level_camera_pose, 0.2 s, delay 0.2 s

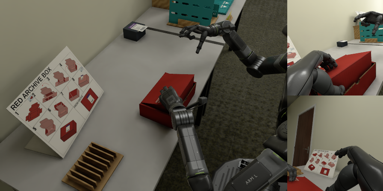R 204 630 1016, -61 47 -63, -69 -71 13, 96, tips 15 -13 123, 24 105 124, 6 106 125, -11 40 70, -22 38 64. L 116 750 762, 21 73 64, 53 47 -71, 54, tips 15 -11 125, 21 -78 125, 4 -83 125, -12 -84 121, -27 -78 109. Base. Camera 1647, -2 69 72, 100 3 0
R551658504439547437431429513096t500500500i500500500m500500500r500500500l500500500 L529687441521573564553547429054t500500500i500500500m500500500r500500500l500500500 B500500500

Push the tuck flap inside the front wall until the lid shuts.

R550660512434553447431430517077t500514502i500484501m500487500r501500496l501501496 L530687440522579557554539425041t499497500i500499500m500504500r500501500l501500500
